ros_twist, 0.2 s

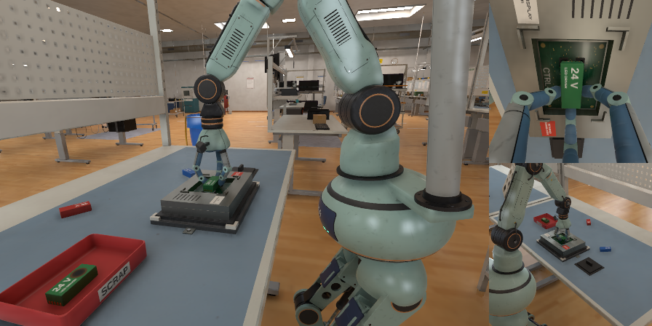R 381 -12 926, -1 0 -100, 75 -66 -1, 29, tips 0 -23 146, 22 13 146, -17 10 145. Base. Camera 271 679 1169, 3 -96 -27, -100 -3 -2

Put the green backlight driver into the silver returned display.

twist: {linear: {x: -0.002, y: -0.002, z: -0.025}, angular: {x: 0.00, y: 0.00, z: 0.00}}
gripper: {position: 0.014}
thumb: {thumb_x: 0.000, thumb_y: 0.000, thumb_z: 0.000}
index: {index_x: 0.000, index_y: 0.000, index_z: 0.000}
middle: {middle_x: 0.000, middle_y: 0.000, middle_z: 0.000}
cmd_vel: {linear: {x: 0.000, y: 0.000}, angular: {z: 0.00}}
